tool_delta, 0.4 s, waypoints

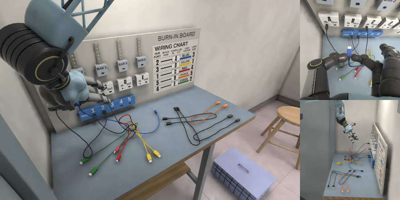R -260 275 452, -17 76 63, 90 -13 41, 7, tips 0 -17 159, 30 95 176, 0 13 161, -30 95 176. Camera 505, -2 51 86, 100 3 0

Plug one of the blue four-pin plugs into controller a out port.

R539443576505499501493t500523484i500501500m500467476r500500500
